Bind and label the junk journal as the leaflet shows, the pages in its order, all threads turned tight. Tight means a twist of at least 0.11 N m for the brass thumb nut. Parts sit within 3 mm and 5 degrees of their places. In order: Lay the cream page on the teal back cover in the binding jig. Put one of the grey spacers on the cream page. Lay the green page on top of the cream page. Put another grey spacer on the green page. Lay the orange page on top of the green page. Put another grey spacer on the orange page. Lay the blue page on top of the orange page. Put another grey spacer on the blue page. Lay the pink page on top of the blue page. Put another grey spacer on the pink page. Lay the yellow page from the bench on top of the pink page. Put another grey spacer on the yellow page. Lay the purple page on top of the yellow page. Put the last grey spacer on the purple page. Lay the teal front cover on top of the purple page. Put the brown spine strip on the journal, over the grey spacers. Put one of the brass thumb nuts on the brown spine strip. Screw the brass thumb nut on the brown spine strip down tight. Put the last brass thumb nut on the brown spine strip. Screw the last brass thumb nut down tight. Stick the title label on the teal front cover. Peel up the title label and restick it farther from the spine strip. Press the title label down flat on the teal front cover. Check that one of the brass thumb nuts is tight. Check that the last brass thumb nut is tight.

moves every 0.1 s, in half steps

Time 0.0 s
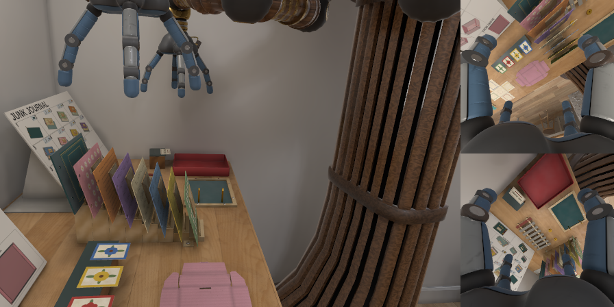C517 R457529521500600500526500403195t500390679i609500679m500609679r391500679e508470432 L457512395500600500474500597195t500610679i610500679m500390679r390500679e533426326

R501500503 L503498504
R503496504 L501494503
R503484504e499486502 L501482503e495488502
R501468503e499470502 L503468504e495472502
R503456504e497460501 L503454504e495462502
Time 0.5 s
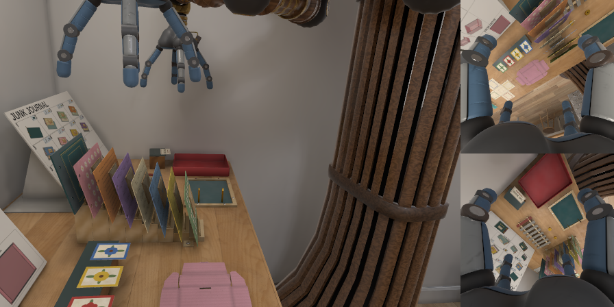C517 R457525521500600500526500403195t500390679i609500679m500609679r391500679e508466432 L457508395500600500474500597195t500610679i610500679m500390679r390500679e533422326

R503448504e497454501 L503446504e497460501
R503448504e497454501 L501448503e497460501
R501456503e499460502 L501456503e495464502
R501460503e499462502 L501458503e495464502
R501462503e499462502 L503460504e495464502
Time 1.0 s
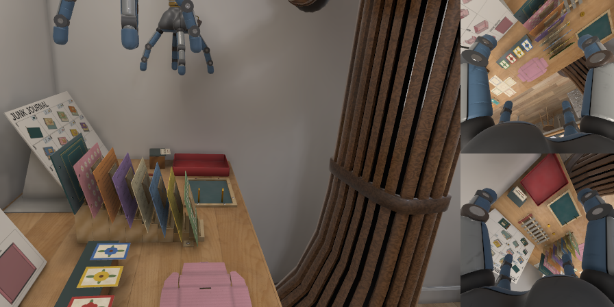C517 R457511521500600500526500403195t500390679i609500679m500609679r391500679e507453432 L457494395500600500474500597195t500610679i610500679m500390679r390500679e534410326

R503458504e499462502 L503458504e496464500
R503456504e499460502 L503456504e496462500
R503460504e499460502 L504458502e495462502
R501470503e500466500 L504468502e493468501
R501482503 L501482503e493484501
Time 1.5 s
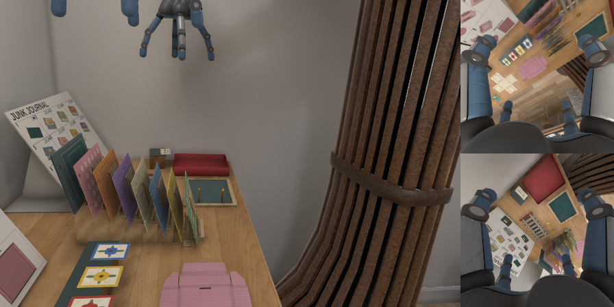C517 R457501521500600500526500403195t500390679i609500679m500609679r391500679e508442432 L458484395500600500474500597195t500610679i610500679m500390679r390500679e534399325

hold
hold
hold
hold
R505500504 Lt500499500i499500500m500501500r501500500
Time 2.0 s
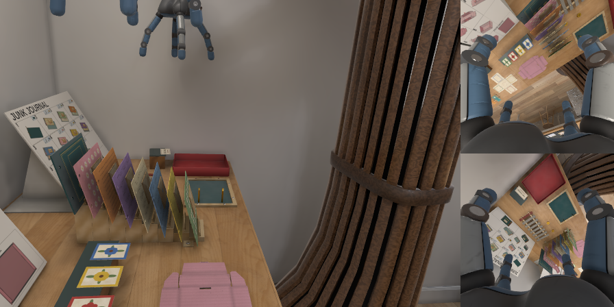C517 R457501521500600500526500403195t500390679i609500679m500609679r391500679e508442432 L457484395500600500474500597195t500610679i610500679m500390679r390500679e533398325

R508500502500494496500 L504500506500494500500t500494500i494500500m500506500r506500500
R512502499501486489500 L505506507501488498500t500488500i488500500m500512500r512500500
R515506496502478483500 L505512507503482495500t500489500i488500500m500512500r512500500
R516508494502470479500 L505514507505478494500t500491500i489500500m500511500r511500500
R516512490501460476500 L507518508506472492500t500495500i489500500m500511500r511500500
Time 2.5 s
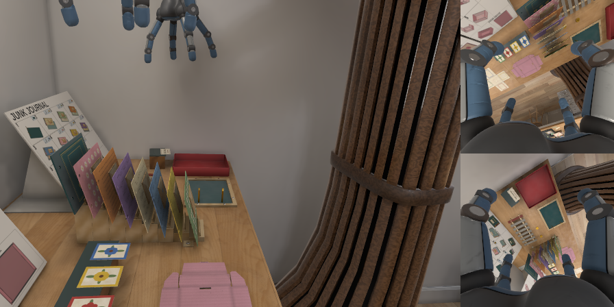C517 R461503520514599503545496411195t500390679i609500679m500609679r391500679e508442432 L458487396504600503459498591170t500595679i594500679m500406679r406500679e533400326

R515516487500452473500e504486497 L507522508504468491500t500495500i489500500m500511500r511500500
R511520486497446474500e504468495 L505524509504468491500t500494500i489500500m500511500r511500500
R508524484492446476500e501478498 L505526509504468493500t500493500i489500500m500511500r511500500
R504528482490446480500e503500499 L503526508501470494500t500492500i489500500m500511500r511500500
R500532482488446483500e505512498 L501526507501470494500t500492500i488500500m500512500r512500500
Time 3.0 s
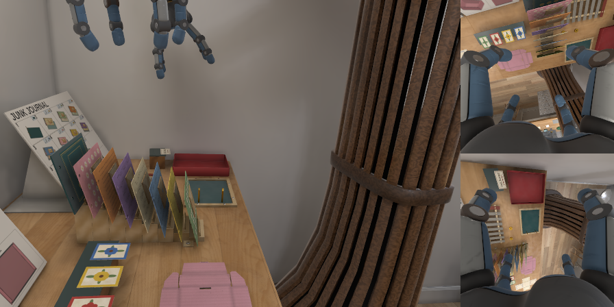C517 R463510515533594510581478445195t500390679i609500679m500609679r391500679e509439430 L459495398510599508433500575142t500585679i577500679m500423679r423500679e530403326

R497538479486444487500 L500528504500470496500t500491500i488500500m500512500r512500500
R494542475483444489500 L499530502499470497500t500491500i488500500m500512500r512500500
R494548471482446491500 L501532503499472497500t500491500i488500500m500512500r512500500
R492552467483446494500 L498534504499472497500t500491500i488500500m500512500r512500500
R492560463481446497500 L496538503496470498500t500489500i488500500m500512500r512500500
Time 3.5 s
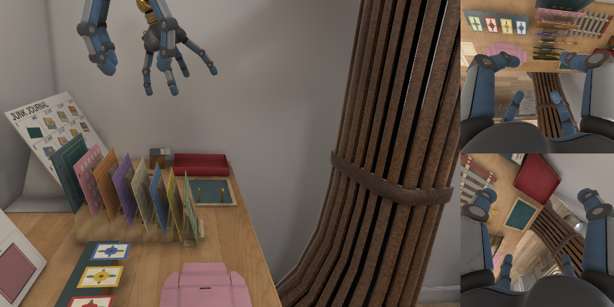C517 R461522507536592514593465493195t500390679i609500679m500609679r391500679e513441429 L458503398511599511416503555113t500572679i560500679m500439679r440500679e528406326

R490566457477446502500 L497540501494470499500t500488500i488500500m500512500r512500500
R489576450476448508500 L498546499493470501500t500488500i487500500m500513500r513500500
R492584443476450513500e535530488 L499552497494472504500t500488500i487500500m500513500r513500500
R495590437477458520500 L500558496492474507500t500487500i487500500m500513500r513500500
R498590435480468528500 L499560493489478508500t500487500i487500500m500513500r513500500
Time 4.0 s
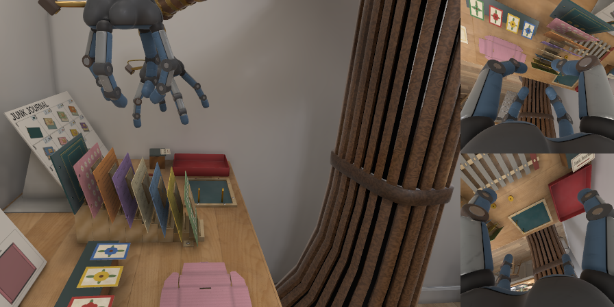C517 R458547490520598507585479547195t500390679i609500679m500610679r391500679e522447425 L457520396506600506404504527070t500550679i540500679m500460679r460500679e525409327

R503578439483480530500e565544485 L499558493489486508500t500487500i487500500m500513500r513500500
R505564449487492527500e569550487 L503554495491492509500t500487499i487500499m500513499r513500499
R506544465491500522500 L502546496492496507500t500487499i488500499m500512499r512500499
R506524478495502515500 L498536499495500506500t500488500i494500500m500506500r506500500
R503510490497502510500 L497520501t500489500i496500500m500504500r504500500
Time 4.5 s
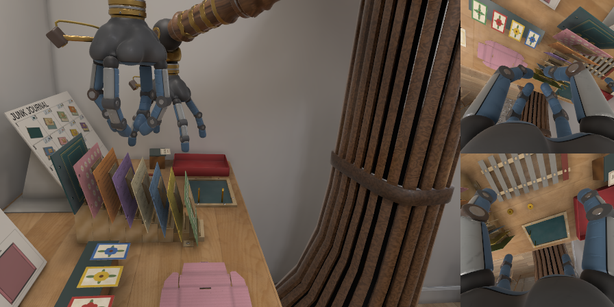C517 R458560478501600500584499554195t500390679i609500679m500610679r391500679e538456422 L456533394500600500402500522034t500530679i524500679m500476679r476500679e522413329

Lt500499500i496500499m500504499r504500499
Lt500493496i486500493m500514493r514500493
R503498504 Lt500495500i499500500m500501500r501500500
Lt500494498i494500497m500506497r506500497
L504498502t500490495i488500493m500512493r512500493
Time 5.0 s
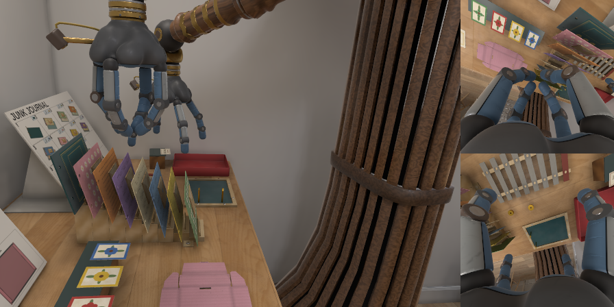C517 R458561478500600500585500553195t500390679i609500679m500610679r391500679e539456422 L456533394500600500402500522018t500521677i516500676m500484676r484500676e522414329

R503498504 L505498503t500500501i505500502m500495502r495500502
L505496504t500500501i501500501m500499501r499500501
R503498504 Lt500507504i510499505m500490505r490499505
Lt500502502
hold
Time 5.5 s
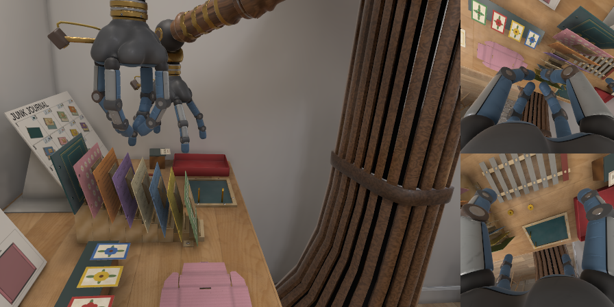C517 R458560478500600500585500553195t500390679i609500679m500610679r391500679e539456422 L457533394500600500402500522024t500523679i520500678m500479678r480500678e522414329

hold
B499502497
B497509487
B494520471
B491532456
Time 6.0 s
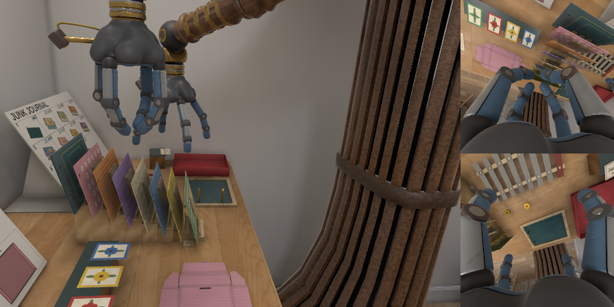C517 R462561482500600500588500548195t500390679i609500679m500610679r391500679e540456421 L455533398500600500404500528024t500522679i522500678m500478679r478500678e518414329

R505498498500500500500 B489540445
B487546437
B486549432
B487549431
B488546435
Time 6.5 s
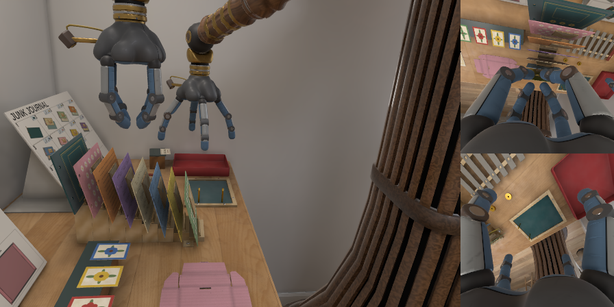C517 R480560490500600500597500525195t500390679i609500679m500610679r391500679e539456413 L452533410500600500414500551024t500522679i522500678m500478679r478500678e496414329

R499500506 B489541443
B491533453
B493523467
B496511483
hold
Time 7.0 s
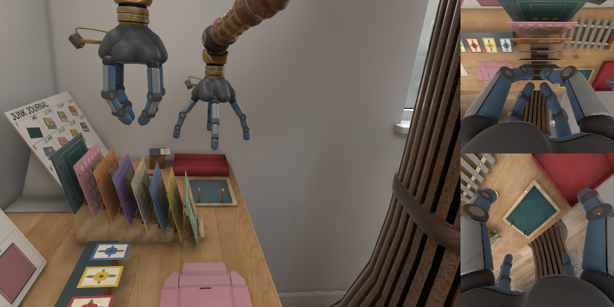C517 R489560494500600500599500512195t500390679i609500679m500610679r391500679e538456408 L451533418500600500421500561024t500522679i522500678m500478679r478500678e482414332

hold
hold
hold
hold
hold
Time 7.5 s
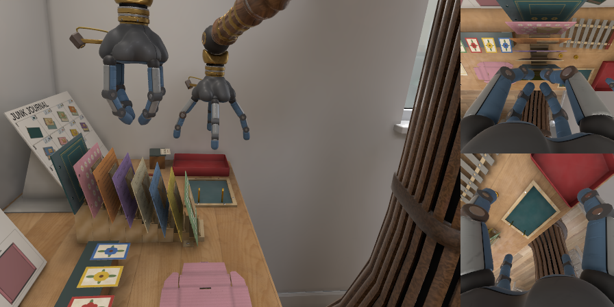C517 R489560494500600500599500512195t500390679i609500679m500610679r391500679e538456408 L451533418500600500421500561024t500522679i522500678m500478679r478500678e483414332

hold
hold
R503500504 L503500504
R504502502 L505510504
R505504498 L504522506
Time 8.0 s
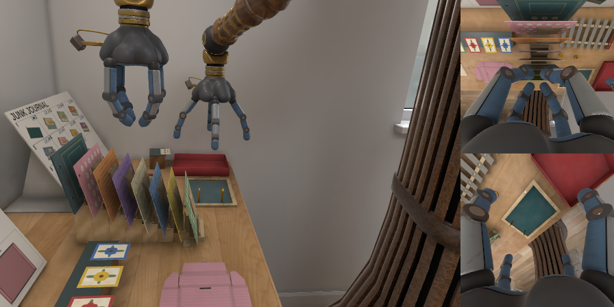C517 R489561494500600500599500512195t500390679i609500679m500610679r391500679e538456408 L452535419500600500421500561024t500522679i522500678m500478679r478500678e483414332

R506508496 L505542509
R509512495 L504556511
R508512497 L502554510500498500500
R505510498 L501544507
R505506498 L500530504
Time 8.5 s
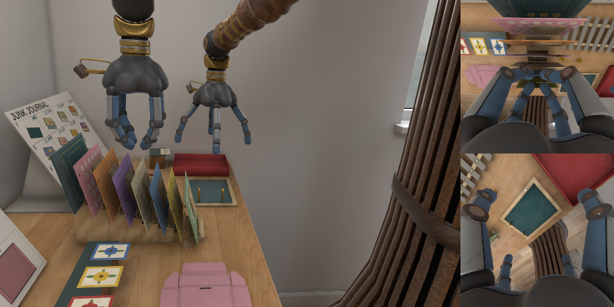C517 R490564493500600500599500512195t500390679i609500679m500610679r391500679e539458408 L452548421501600500420501560024t500522679i522500678m500478679r478500678e480423336

R506502501 L501516503
R504500502 L502504501
hold
hold
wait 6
L501498503
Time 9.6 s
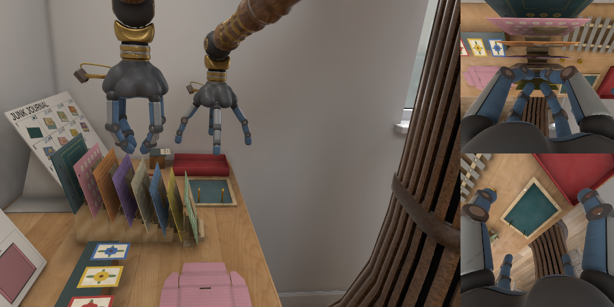C517 R490564492500600500599500512195t500390679i609500679m500610679r391500679e540458408 L451550421500600500420500561024t500522679i522500678m500478679r478500678e479425336

hold
hold
hold
L504512502
L501528503500502500500
L501544503
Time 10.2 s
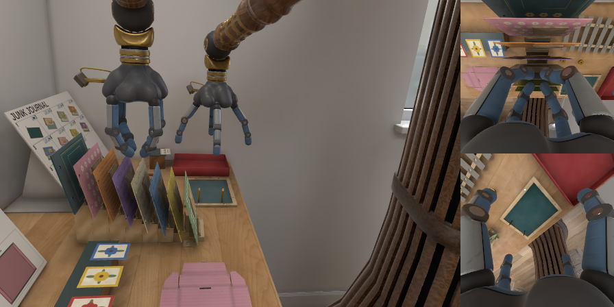C517 R491564492500600500599500512195t500390679i609500679m500610679r391500679e540458408 L451553421500600500421500561024t500522679i522500678m500478679r478500678e479427337

L501550503t500497500i498500500m500502500r502500500
L505542503t500495500i496500500m500504500r504500500
L511532501t500495500m500505500
L513520502t500495500i495500500m500505500r505500500
L512510503t500495500i495500500m500505500r505500500
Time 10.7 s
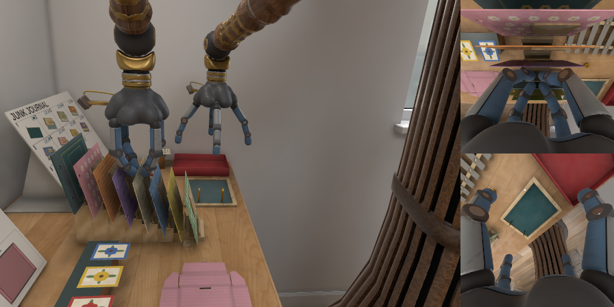C517 R490564492500600500599500512195t500390679i609500679m500610679r391500679e540458408 L452564421501600500421501561014t500516679i518500679m500482679r482500679e478435339

L507504504t500495500i495500500m500505500r505500500
L505500503t500495500i495500500m500505500r505500500
Lt500499500i495500500m500506500r505500500
L502496501i497500499m500500499r500500499
L506484501t500490494i488500492m500513492r512500492
